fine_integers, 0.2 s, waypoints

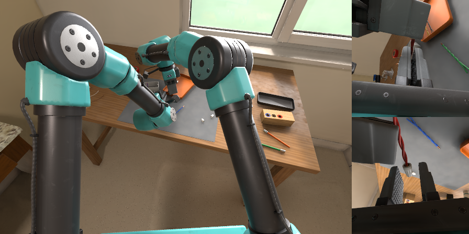R 683 -20 162, -23 -21 -95, 96 11 -26, 28. L 657 30 151, 93 -28 -23, -30 -27 -91, 4. Camera 48 -4 696, 66 -3 -75, -5 -100 0
68258,-1951,16152,-20131,-23142,4824,2787,65688,3020,15055,-15287,14420,-14950,440

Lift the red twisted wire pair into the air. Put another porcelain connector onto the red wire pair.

68162,-2081,15981,-19634,-22269,3037,2787,65685,3005,15065,-15286,14416,-14946,22
